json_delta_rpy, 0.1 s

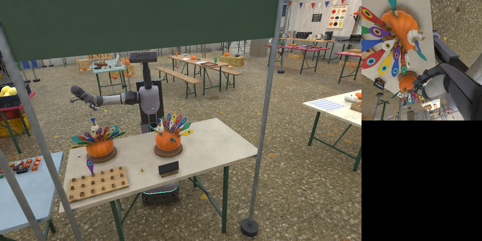R 359 -374 375, 61 73 -30, -57 14 -81, 4, tips 12 29 104, 19 41 104, 5 49 106, -9 36 47. Base. Camera 1842 119 936, -90 7 -43, 10 99 -5

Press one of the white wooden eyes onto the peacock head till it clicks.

{"arm": {"position": {"x": -13.8, "y": -13.9, "z": -18.6}, "rotation": {"roll": 4.7, "pitch": 0.7, "yaw": -4.4}, "grip": 0.00}}
